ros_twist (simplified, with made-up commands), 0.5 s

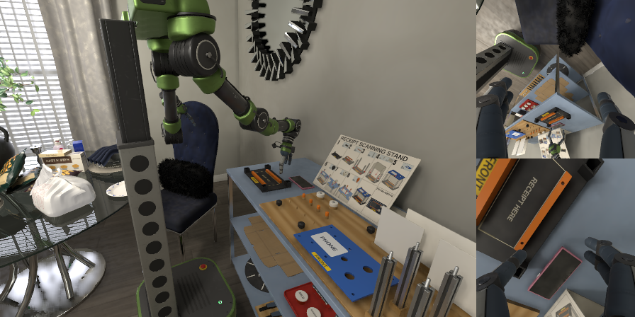R 631 -3 83, 8 16 -98, 83 54 16, 90, tips 0 -55 145, 12 52 147, -12 52 147. L 242 562 253, 16 -29 -94, 88 48 0, 126, tips 0 75 145, 12 -74 147, -12 -74 147. Base. Camera -157 -971 582, 43 84 -34, 89 -46 -2

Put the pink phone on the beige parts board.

right_twist: {linear: {x: 0.017, y: -0.043, z: 0.004}, angular: {x: -0.11, y: 0.04, z: 1.18}}
right_gripper: {position: 0.090}
right_thumb: {thumb_x: 0.000, thumb_y: 0.000, thumb_z: 0.000}
right_index: {index_x: 0.000, index_y: 0.000, index_z: 0.000}
right_middle: {middle_x: 0.000, middle_y: 0.000, middle_z: 0.000}
left_twist: {linear: {x: -0.001, y: 0.000, z: 0.000}, angular: {x: 0.00, y: 0.00, z: 0.00}}
left_gripper: {position: 0.126}
left_thumb: {thumb_x: 0.000, thumb_y: 0.000, thumb_z: 0.000}
left_index: {index_x: 0.000, index_y: 0.000, index_z: 0.000}
left_middle: {middle_x: 0.000, middle_y: 0.000, middle_z: 0.000}
cmd_vel: {linear: {x: 0.000, y: 0.000}, angular: {z: 0.000}}
